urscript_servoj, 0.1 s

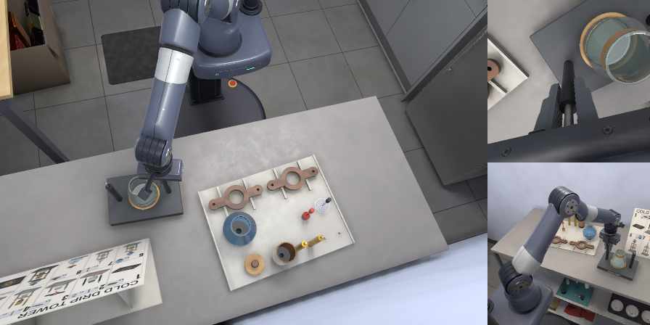R joints 31 52 68 0 60 167, 526 -284 129, 0 0 -100, -31 -95 0, 17. Torso joints 545. Base. Camera 878 -243 1103, -33 19 -92, 28 95 9
servoj([0.5477, 0.9094, 1.1865, 0.0004, 1.0457, 2.9064])
rq_move(216)
set_torso([0.545])
set_base([0.000, 0.000, 0.0000])

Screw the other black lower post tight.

servoj([0.5477, 0.9063, 1.1918, -0.0028, 1.0360, 2.9111])
rq_move(255)
set_base([0.000, 0.000, 0.0002])
